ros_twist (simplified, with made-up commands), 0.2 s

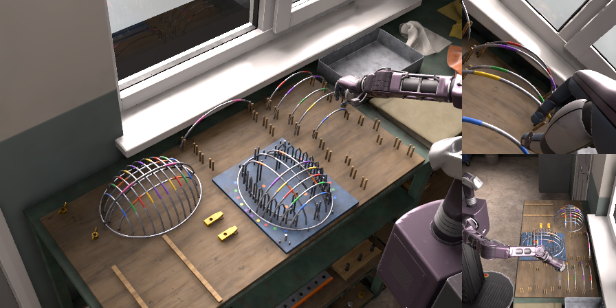R 666 -168 118, 20 4 -98, 97 14 20, 6, tips 12 26 105, 13 52 105, 5 37 62, -8 34 56, -18 32 50. Base. Camera -387 679 1269, 62 -29 -73, -40 -92 3

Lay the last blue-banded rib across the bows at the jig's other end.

twist: {linear: {x: 0.001, y: 0.001, z: -0.023}, angular: {x: 0.00, y: 0.00, z: 0.00}}
gripper: {position: 0.006}
thumb: {thumb_x: 0.000, thumb_y: 0.000, thumb_z: 0.000}
index: {index_x: 0.000, index_y: 0.000, index_z: 0.000}
middle: {middle_x: 0.000, middle_y: 0.000, middle_z: 0.000}
ring: {ring_x: 0.000, ring_y: 0.000, ring_z: 0.000}
little: {little_x: 0.000, little_y: 0.000, little_z: 0.000}
cmd_vel: {linear: {x: 0.000, y: 0.000}, angular: {z: 0.00}}
